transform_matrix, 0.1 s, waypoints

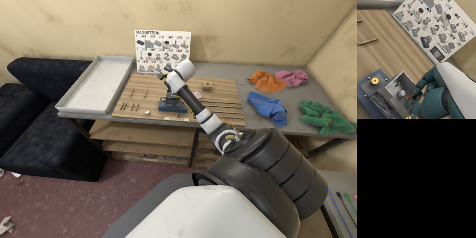R 508 -433 154, 3 0 -100, 88 -48 3, 2, tips 16 34 123, 16 60 124, 6 43 72, -10 41 64, -21 40 58. Base. Head -41 53. Camera 47 -52 677, 45 -39 -80, -65 -76 0
matrix: 0.480 0.877 0.026 0.508 0.877 -0.480 -0.005 -0.433 0.008 0.025 -1.000 0.154; gripper: 0.002; thumb: 0.016 0.034 0.123; index: 0.016 0.060 0.124; middle: 0.006 0.043 0.072; ring: -0.010 0.041 0.064; little: -0.021 0.040 0.058
base: 0.000 0.000 0.000
head: -0.710 0.926

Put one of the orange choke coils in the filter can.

matrix: 0.480 0.877 0.025 0.508 0.877 -0.480 -0.005 -0.433 0.007 0.024 -1.000 0.160; gripper: 0.000; thumb: 0.016 0.041 0.122; index: 0.017 0.054 0.122; middle: 0.006 0.044 0.069; ring: -0.010 0.041 0.061; little: -0.020 0.039 0.056
base: 0.001 0.000 0.000
head: -0.697 0.922
